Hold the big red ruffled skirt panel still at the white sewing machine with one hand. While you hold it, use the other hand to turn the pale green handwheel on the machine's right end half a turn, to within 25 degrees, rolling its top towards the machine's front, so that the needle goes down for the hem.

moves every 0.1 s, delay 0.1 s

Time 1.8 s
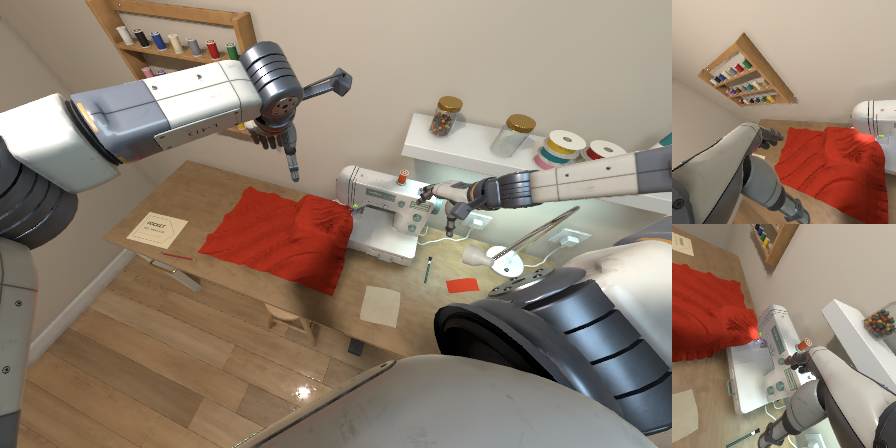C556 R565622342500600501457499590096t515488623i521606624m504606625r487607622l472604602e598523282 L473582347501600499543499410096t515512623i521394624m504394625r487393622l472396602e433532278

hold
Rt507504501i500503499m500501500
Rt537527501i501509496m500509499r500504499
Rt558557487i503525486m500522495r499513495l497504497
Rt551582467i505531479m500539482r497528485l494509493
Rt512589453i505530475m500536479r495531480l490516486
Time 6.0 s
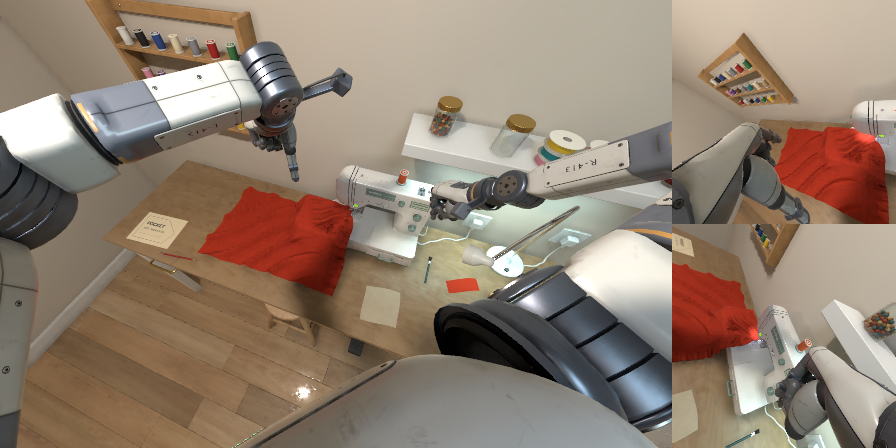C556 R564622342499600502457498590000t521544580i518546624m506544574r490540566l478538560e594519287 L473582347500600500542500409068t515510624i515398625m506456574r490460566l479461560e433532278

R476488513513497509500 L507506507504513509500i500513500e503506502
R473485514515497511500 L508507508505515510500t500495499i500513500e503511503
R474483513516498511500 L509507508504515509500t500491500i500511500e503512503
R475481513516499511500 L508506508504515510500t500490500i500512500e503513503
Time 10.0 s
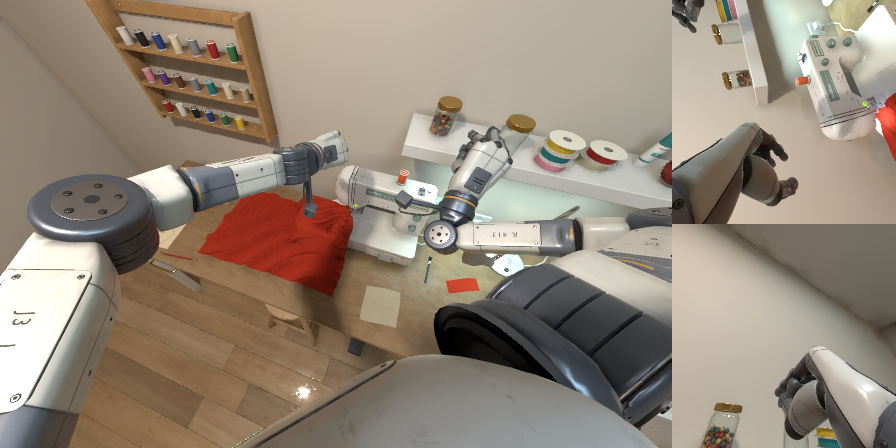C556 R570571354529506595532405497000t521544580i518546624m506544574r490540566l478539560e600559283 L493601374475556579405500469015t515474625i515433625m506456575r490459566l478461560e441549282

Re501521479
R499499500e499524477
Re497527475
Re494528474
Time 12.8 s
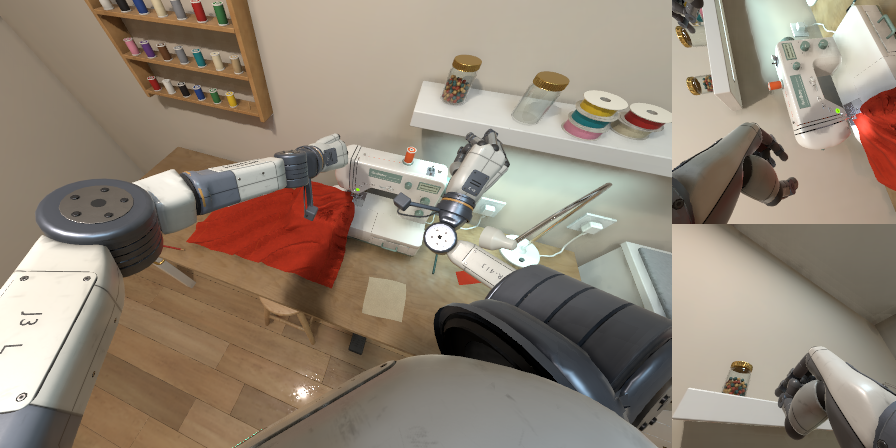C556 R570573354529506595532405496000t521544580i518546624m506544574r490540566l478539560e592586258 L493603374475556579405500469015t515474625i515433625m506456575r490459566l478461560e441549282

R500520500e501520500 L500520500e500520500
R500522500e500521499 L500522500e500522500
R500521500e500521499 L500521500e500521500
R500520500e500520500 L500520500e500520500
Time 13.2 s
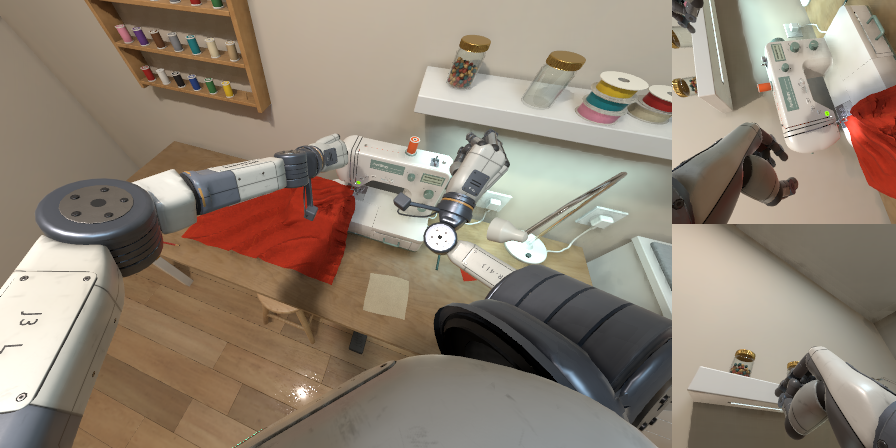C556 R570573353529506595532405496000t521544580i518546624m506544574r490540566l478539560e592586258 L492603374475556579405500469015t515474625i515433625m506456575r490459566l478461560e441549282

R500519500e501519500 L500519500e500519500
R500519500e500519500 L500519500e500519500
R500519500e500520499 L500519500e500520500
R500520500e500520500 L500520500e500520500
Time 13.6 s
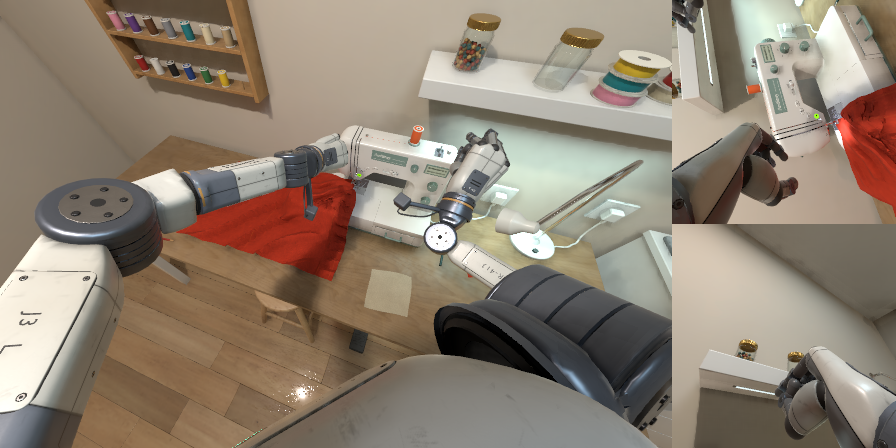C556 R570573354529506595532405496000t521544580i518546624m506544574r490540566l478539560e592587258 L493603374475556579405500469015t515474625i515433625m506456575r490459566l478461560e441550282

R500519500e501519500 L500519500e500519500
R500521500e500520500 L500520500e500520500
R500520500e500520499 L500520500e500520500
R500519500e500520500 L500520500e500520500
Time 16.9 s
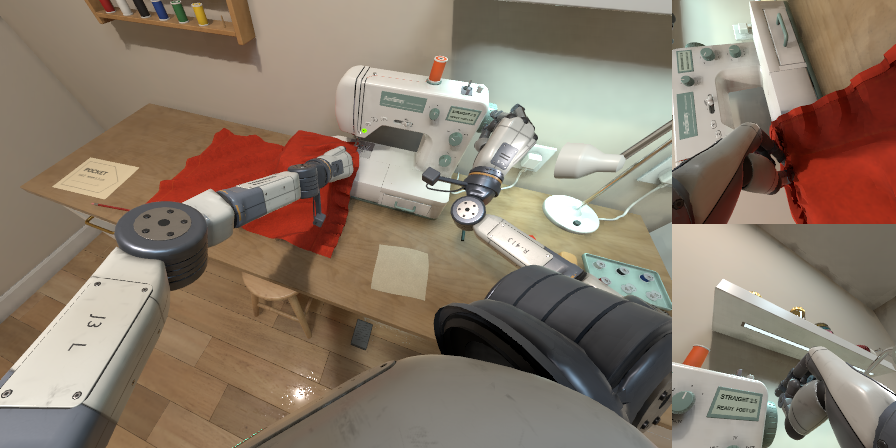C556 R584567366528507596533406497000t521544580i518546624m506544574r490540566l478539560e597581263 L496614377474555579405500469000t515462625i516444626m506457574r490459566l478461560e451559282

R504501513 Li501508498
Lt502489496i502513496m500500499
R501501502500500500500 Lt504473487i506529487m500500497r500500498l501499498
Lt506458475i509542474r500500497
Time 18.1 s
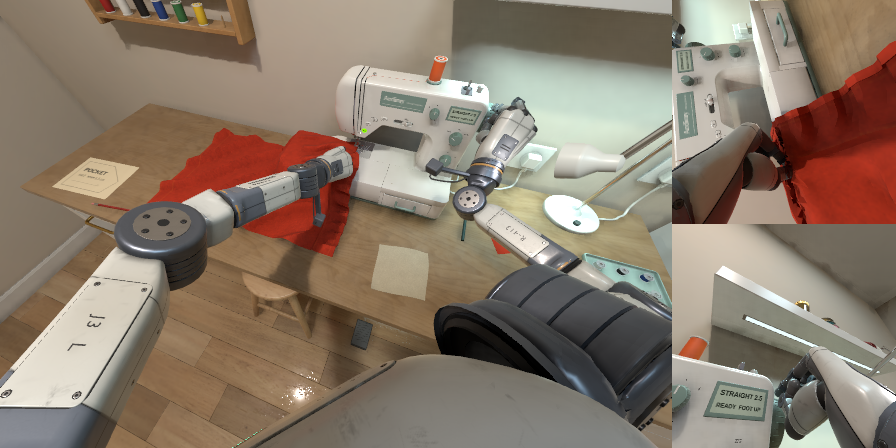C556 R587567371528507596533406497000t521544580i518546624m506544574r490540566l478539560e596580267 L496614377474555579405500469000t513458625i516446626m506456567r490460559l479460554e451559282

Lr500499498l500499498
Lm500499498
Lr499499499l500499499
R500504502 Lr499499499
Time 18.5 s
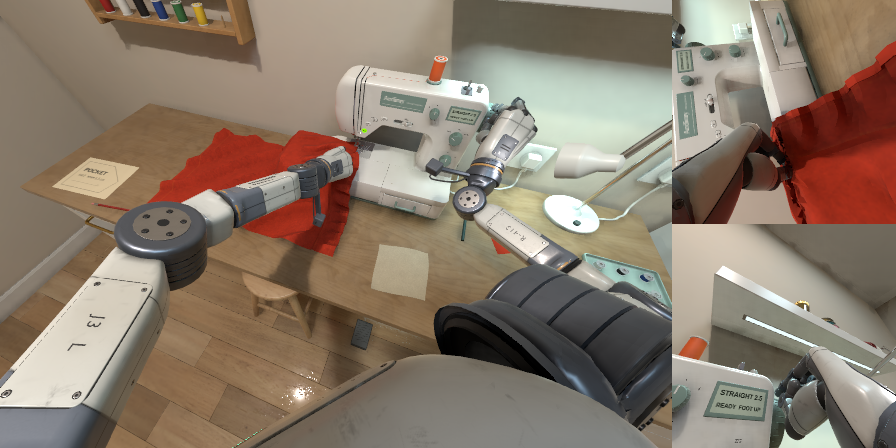C556 R587567371528507596533406497000t521544580i518546624m506544574r490540566l478539560e596580267 L496614377474555579405500469000t513458625i516446626m506456563r490459557l478459552e451559282

R500508504
R500509505 Lr500499499
R500507504
R501507503i500502501
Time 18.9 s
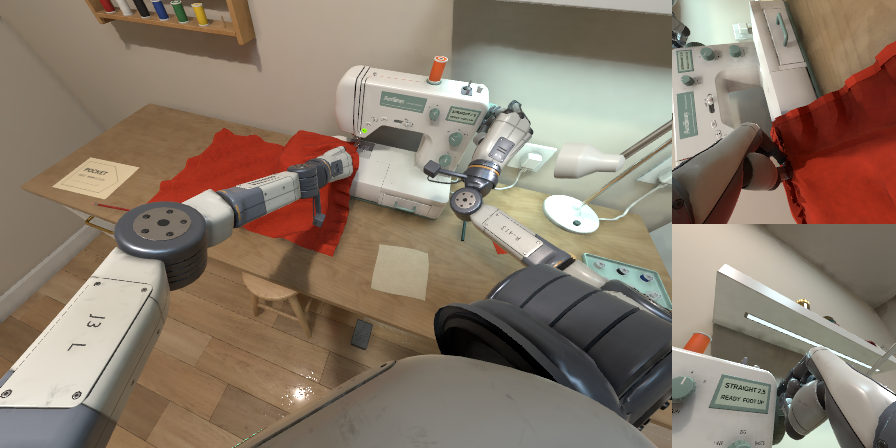C556 R587569372528506596533406496000t521544580i517547624m506544574r490540566l478539560e595582268 L496614377474555579405500469000t513458625i516445626m506455563r490457556l478458551e451559282

R501507503i500502501
R501507501
R500507499i500498499
R500507497
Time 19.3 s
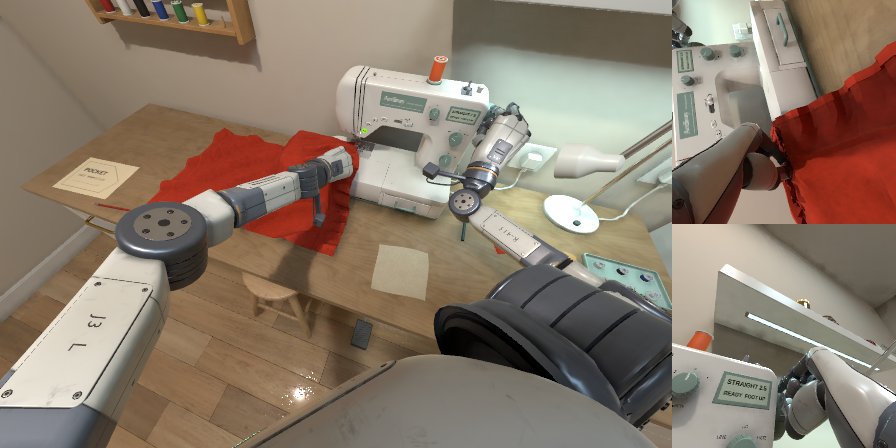C556 R586570372528506596533406496000t521544580i517553626m506544574r490540566l478539560e595582268 L496614377474555579405500469000t513458625i516446626m506455563r490457556l478458551e451559282

R500508497i500497499
R500508497i500495499
R500509497i500494498
R500509498
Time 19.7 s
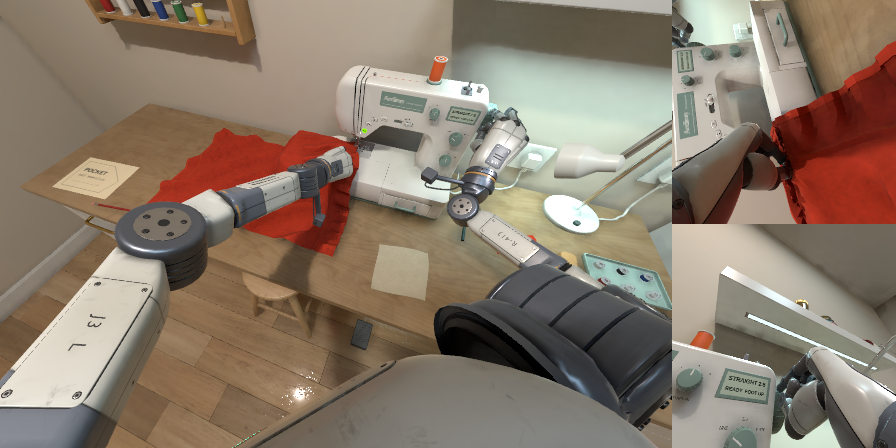C556 R586572370528506596533406496000t521544580i516554626m506544574r490540566l478539560e595583266 L496614377474555579405500469000t513458625i516446626m506455563r490457556l478458551e451559282

R500510498i501492498
R500511500
R500511501i501494498
R501511502i501492497
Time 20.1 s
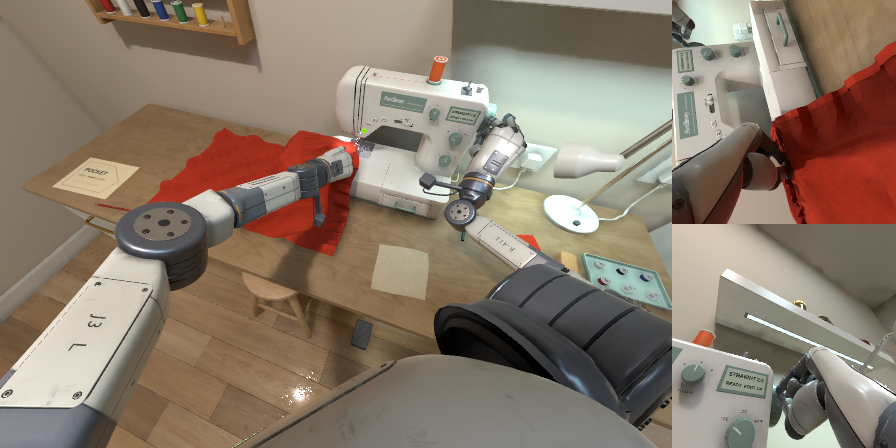C556 R585574368528505596533406495000t521544580i517551626m506544574r490540566l478539560e595583265 L496614378474555579405500469000t513458625i516445626m506455563r490457556l478458551e451559282

R501512503
R501512504i501491497
R502511505i501492497e500499504
R501509505
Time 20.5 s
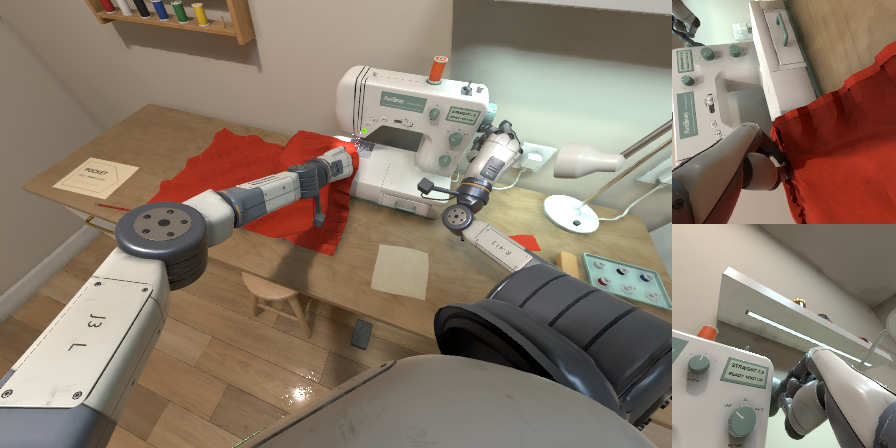C556 R585577368528506596533406496000t521544580i518542622m506544574r490540566l478539560e594584265 L496614377474555579405500469000t513458625i516446626m506455563r490457556l478458551e451559282

R501507504i500499499
R501507504
R501507504
R501507504i500501500
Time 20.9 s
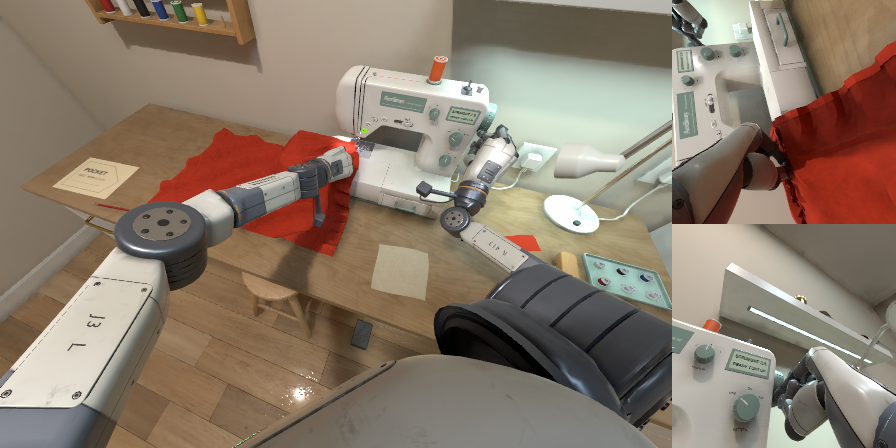C556 R585581369528506596533406497000t521543581i518542622m506544574r490540566l478539560e593585266 L496614377474555579405500469000t513458625i516446626m506455563r490457556l478458551e451559282

R501506504
R501504503i499502501
Ri499503501
hold
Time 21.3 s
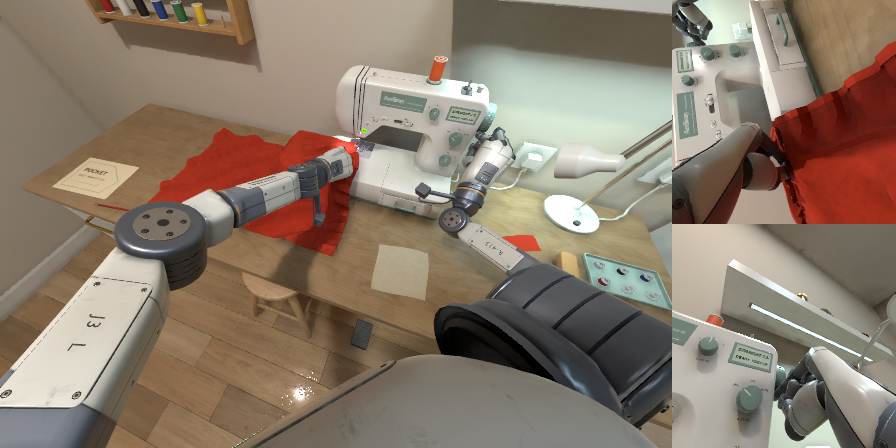C556 R585582369528506596533406497000t521543581i518543623m506544574r490540566l478539560e593586266 L496614377474555579405500469000t513458625i516445626m506455563r490457556l478458551e451559282

Ri499503501
hold
Ri499504501
Ri499505502
hold
Ri499506502
Ri498507502
Ri498508502
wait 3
Ri498511503
hold
Ri498512503
Ri498510503
hold
Ri498511503
Ri498512503
Lt508457473
hold
hold
Ri497513503
hold
hold
R501499501i497514503
R500503496
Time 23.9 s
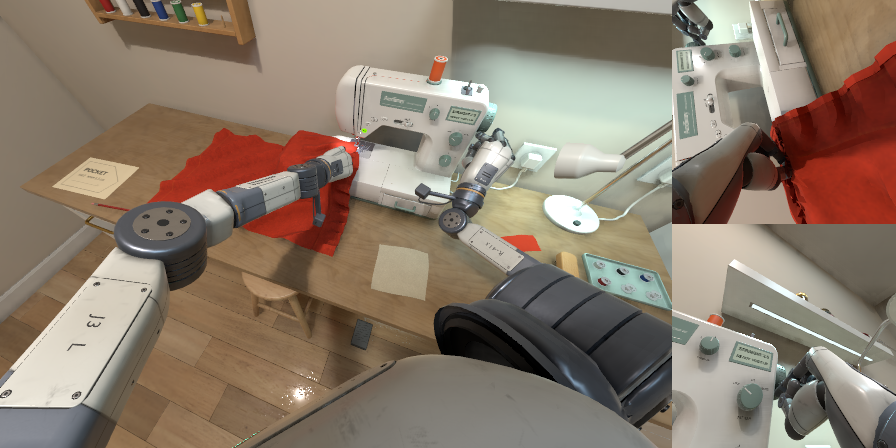C556 R585583369528507596533406497000t521544580i518545624m506544574r490540566l478539560e593586266 L496614377474555579405500469000t513457625i516445626m506455563r490457556l478458551e451559282

R498504490i497514503
R496492486i497513503
R496477486i500501500
R499467497i501494499 Li510546470
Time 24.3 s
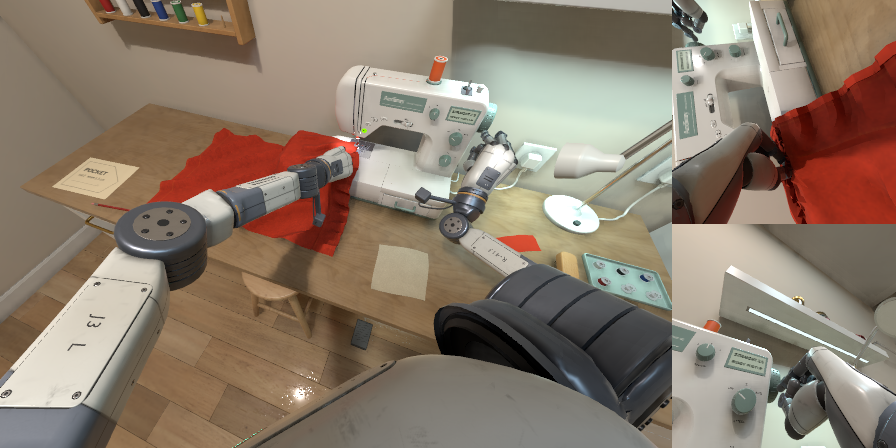C556 R584578364528507596533406497000t521544580i516556627m506544574r490540566l478539560e595584262 L496614377474555579405500469000t513457625i516445626m506455563r490457556l478458551e451559282

R503465510i501492498e508486506
R506474518e505489514
R507487521
R506499516i500499500
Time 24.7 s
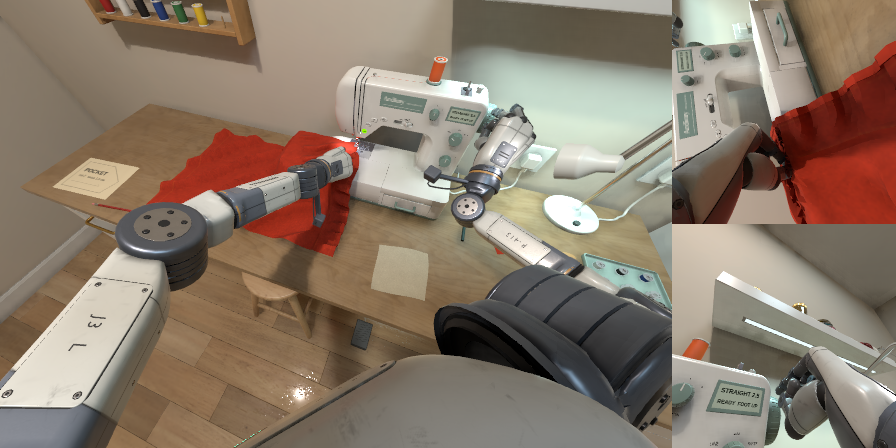C556 R586567370528507596533406497000t521544580i517549625m506544574r490540566l478539560e597580266 L496614377474555579405500469000t513457625i516445626m506455563r490457556l478458551e451559282

R502507509
R500509504
R501508503
R501506503
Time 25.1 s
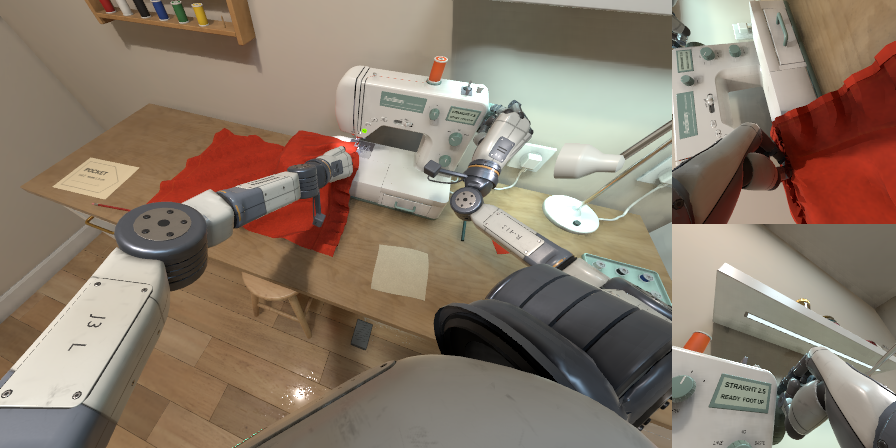C556 R587570372528506596533406496000t521544580i517550625m506544574r490540566l478539560e596581268 L496614377474555579405500469000t513457625i516445627m506455563r490457556l478458551e451559282

R501506502
R501507500
R500507498
R500508497
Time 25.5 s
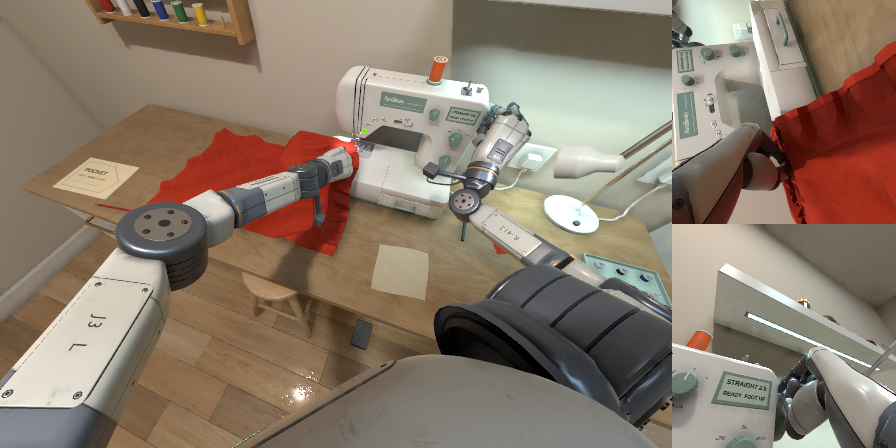C556 R587570372528506596533406496000t521544580i516553626m506544574r490540566l478539560e596581268 L496614377474555579405500469000t513457625i516445626m506455563r490457556l478458551e451559282

R500508497
R500509497i501494498
R500509497i501493498
R501510498
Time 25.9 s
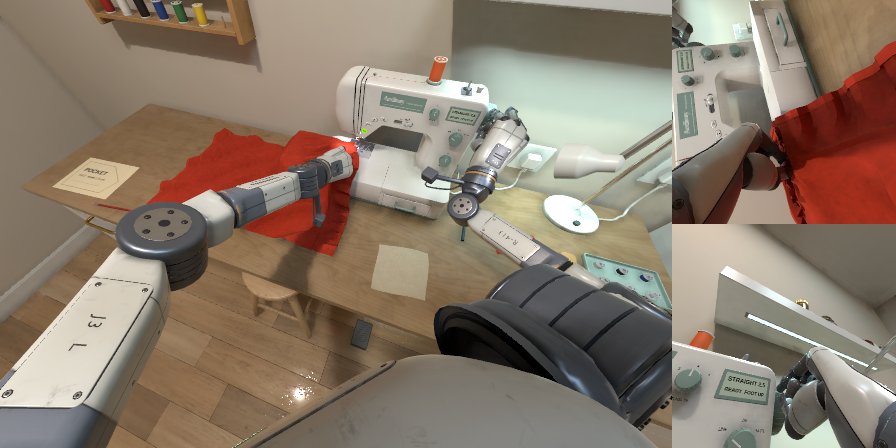C556 R586572370528505596533406496000t521544580i516553626m506544574r490540566l478538560e595582267 L496614377474555579405500469000t513457625i516445626m506455563r490457556l478458551e451559282

R501510499i501492498
R501511499i502490497
R501512500i502489496
R501512501
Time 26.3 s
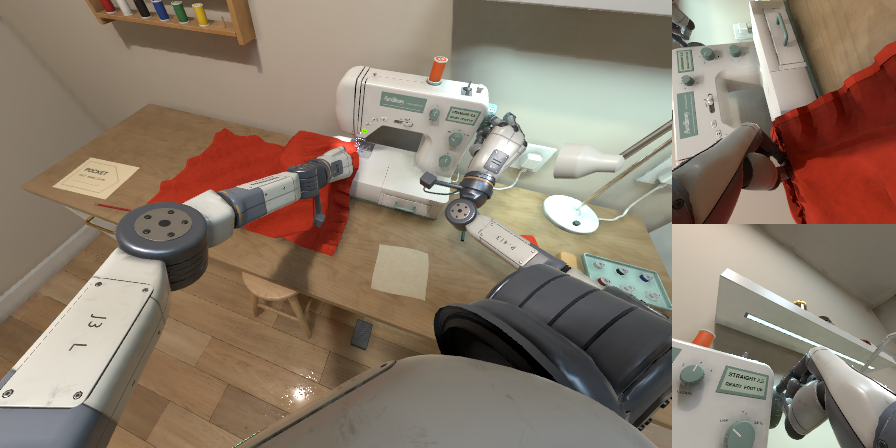C556 R585574369528505596533406495000t521544580i517552626m506544574r490540566l478539560e595583266 L496614378474555579405500469000t513457625i516445626m506455563r490457556l478458551e451559282

R501512503i501488496
R501513504
R501513505i502489496
R502511506
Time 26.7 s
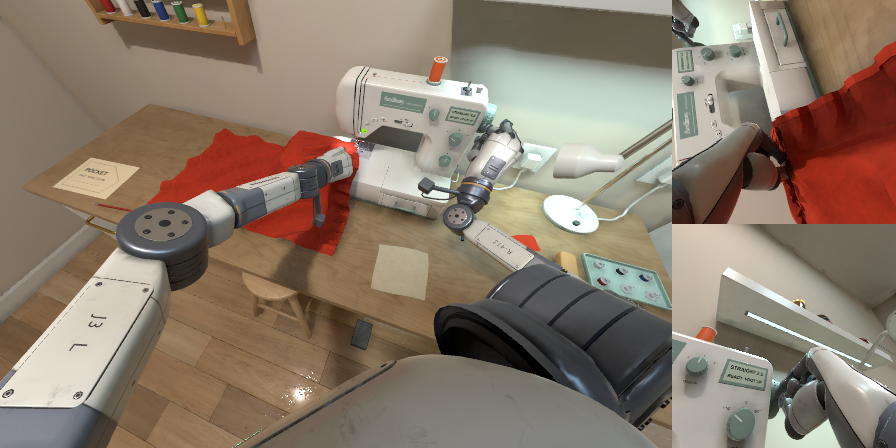C556 R585577368528506596533406496000t521544580i518542623m506544574r490540566l478539560e595584265 L496614378474555579405500469000t513457625i516445626m506455563r490457556l478458551e451559282

R501507505i500498499
R501506504i500501500
R501506504i499501501
R502506505i499502501
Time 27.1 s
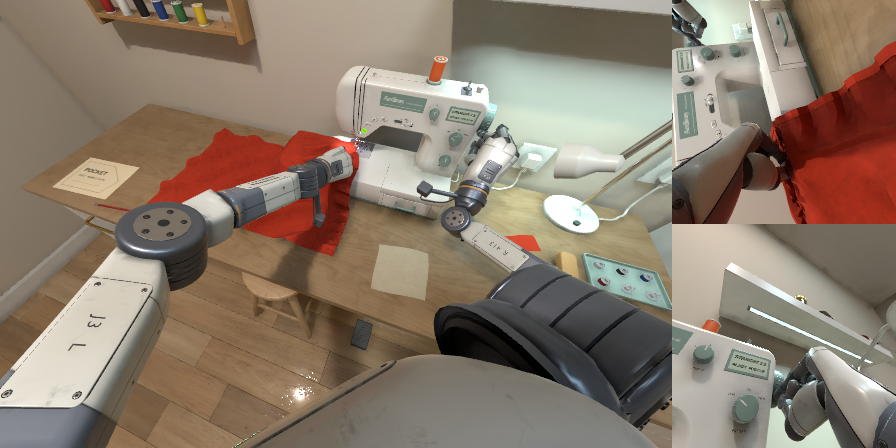C556 R585580369528507596533406497000t521543581i518541622m506544574r490540566l478539560e593585266 L496614377474555579405500469000t513457625i516445626m506455563r490457556l478458551e451559282

R502506504i499502501
R501504503i499502501
hold
Ri499505502
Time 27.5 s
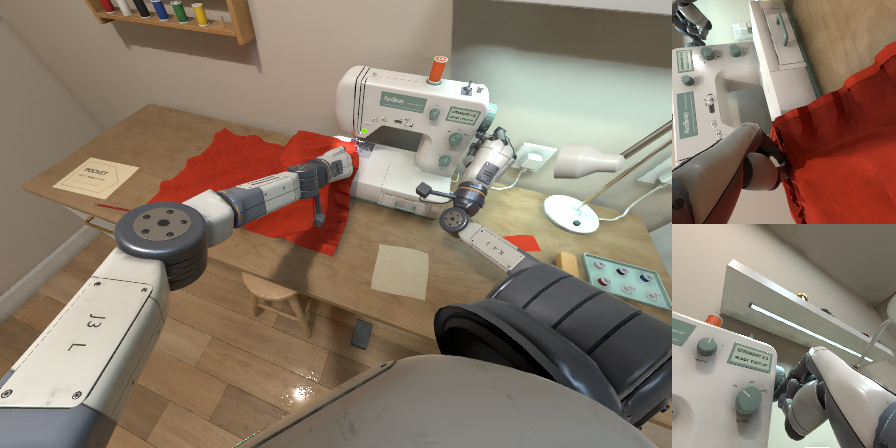C556 R586582369528507596533406497000t521543580i518542622m506544574r490540566l478539560e593586266 L496614377474555579405500469000t513457625i516445626m506455563r490457556l478458551e451559282

R500500501i499506502
R500500500i498507502 Lt508458474i510544472
R499502497i499504502e502497500 L499500500t505477489i505527487m500500502r500501502l500500501
R499503494e502498497 L499496500t502520503i500489502m500500504r500501503l501502505
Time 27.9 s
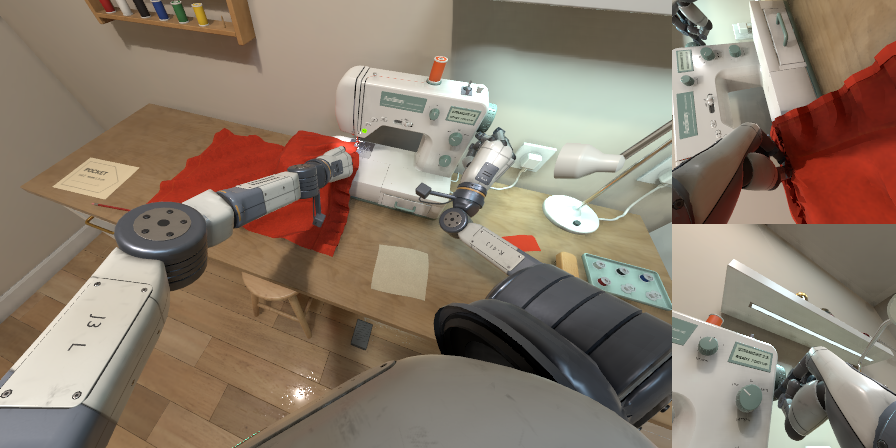C556 R586582369528507596533406497000t521543580i518543623m506544574r490540566l478539560e593586266 L496614377474555579405500469000t513457625i516445626m506455563r490457556l478458551e451559282

R497506491i499504501 L500493500t502551500i498454499m500503509r500502508
R495507488 L500492500t502557497i499446496m500502508r500501505l501502506
R490507483i500502501 L500492500i500455493m500501505l500501504
R485506479 L500491499t501516496i501482495m500499503r500500502
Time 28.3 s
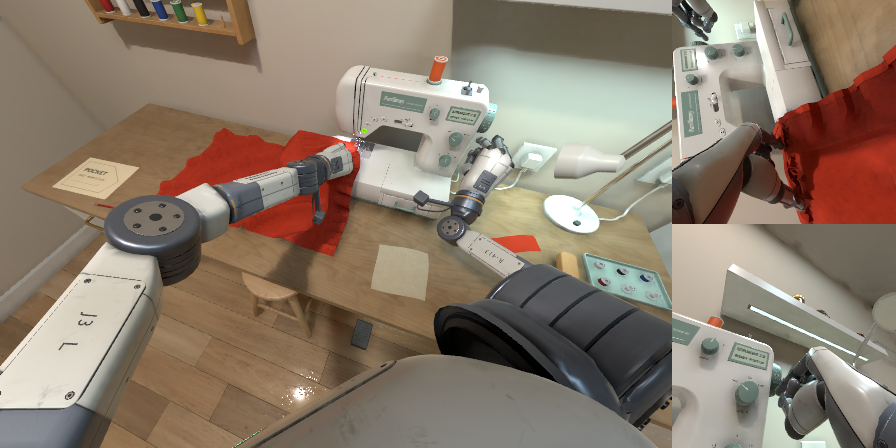C556 R583585363528507596533406497000t521544580i517549625m506544574r490540566l478539560e593586262 L496611377474556579405500469068t515510624i515396624m506458572r490459563l479461558e450556282

R482503478i500499500 L498486496t500502499i500497499m500499502r500500502l500500502
R480499479 L495481493i500503501r500500502
R479495481 L491475485r500500502
R478493482e498503494 L486470476
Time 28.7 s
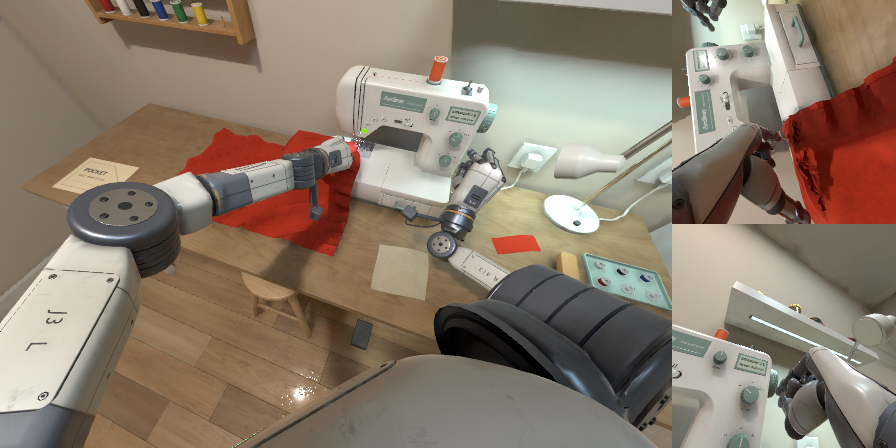C556 R574585354528507596533406497000t521544580i517548625m506544574r490540566l478539560e592588257 L494603373474556579405499469072t515512623i516394623m506457574r490459565l478461560e442549282

R478491484 L482472470
R478490485 L479477466e460477485
R482491489 L478481465
R488493492501500501500 L477485465
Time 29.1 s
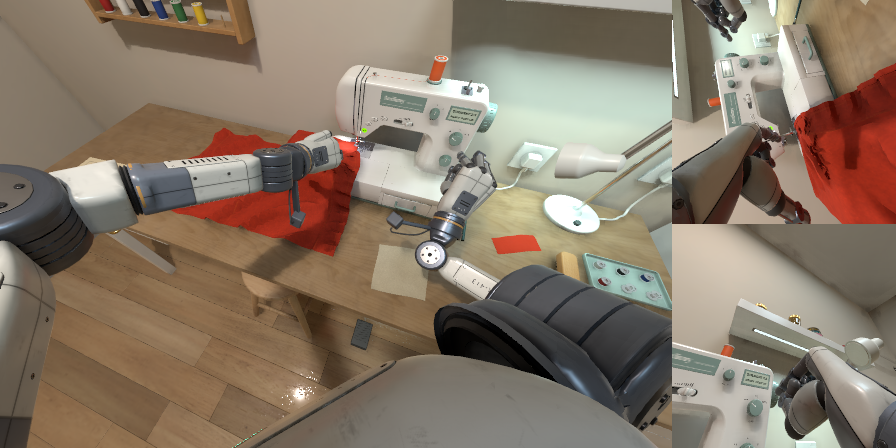C556 R565581348528507596533405497000t521544580i517548625m506544574r490540566l478539560e590590255 L486592359474555579405500469072t515512623i516394623m506457574r490460566l478461560e425540276

R493496496 L481489470
L486493479
L493497489
hold
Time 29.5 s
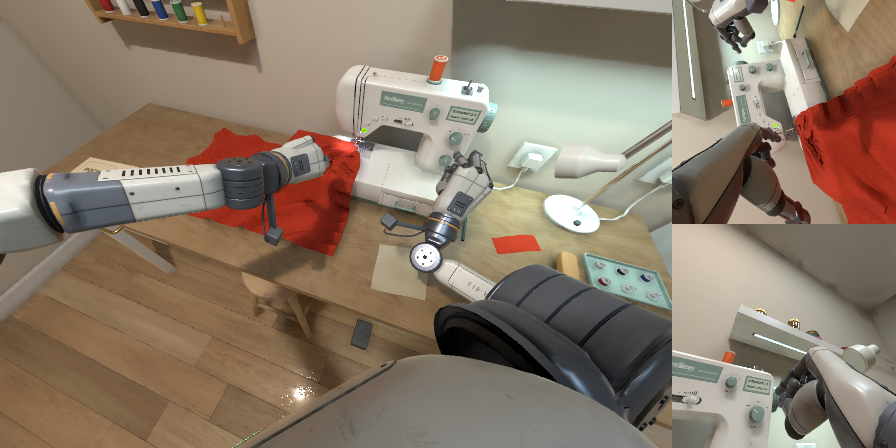C556 R564580347528506596533406496000t521544580i517548625m506544574r490540566l478538560e590590255 L480588350474556579405500469072t515512623i516394623m506457574r490460566l478461560e416537270

hold
hold
hold
hold
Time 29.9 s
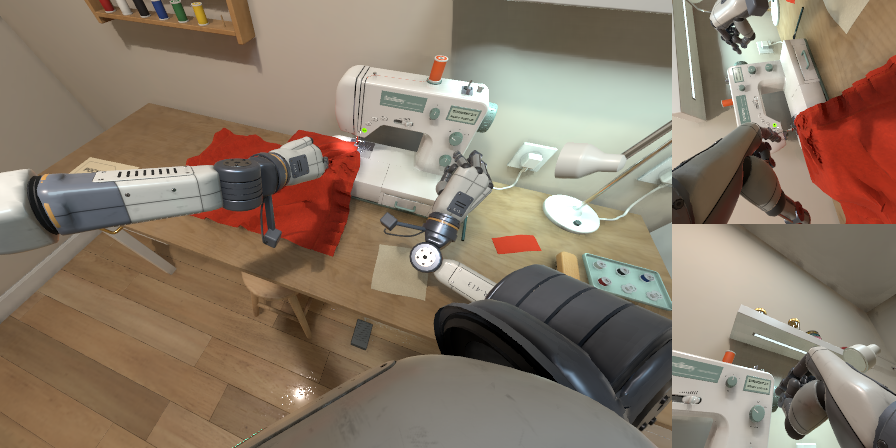C556 R564580347528506596533406496000t521544580i517548625m506544574r490540566l478539560e590590255 L479588350474556579405499469072t515512623i516394623m506457574r490460566l479461560e416537270

hold
hold
hold
hold
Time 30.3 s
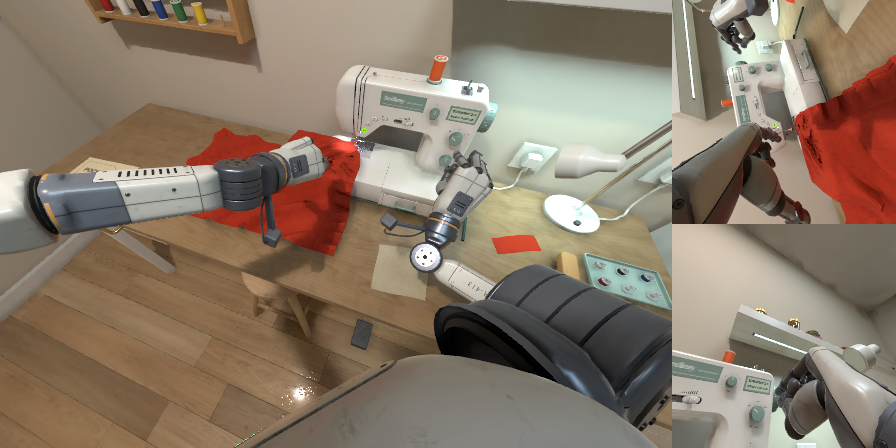C556 R564580347528506596533406496000t521544580i517548625m506544574r490540566l478539560e590590255 L479588350474556579405499469072t515512623i516394623m506457574r490460566l479461560e416537270

hold
hold
hold
hold
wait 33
done
